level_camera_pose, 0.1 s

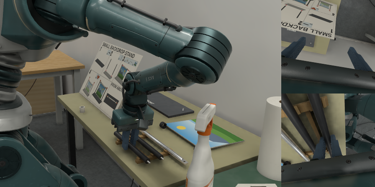R -28 446 874, -12 97 21, -87 0 -50, 15. L -156 160 1440, 0 100 0, -50 0 86, 110. Base. Camera 465, 1 31 95, 100 -2 0
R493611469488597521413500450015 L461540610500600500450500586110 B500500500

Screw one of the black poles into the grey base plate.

R494602469487597522412499453000 L470540600500600500435500576070
